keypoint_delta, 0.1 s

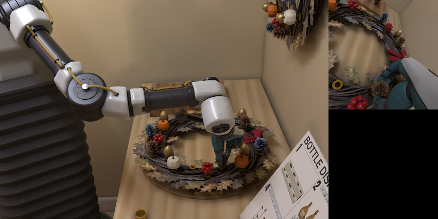R 127 662 925, 0 100 0, 38 0 93, 29, tips 16 25 124, 24 68 126, 6 69 126, -10 43 56, -22 42 51. Base. Camera 721, -3 47 88, 100 6 0

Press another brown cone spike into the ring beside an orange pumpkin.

R500496502496500494502500507t500496500i499504500m500504500r500499500l500500500 B500500500
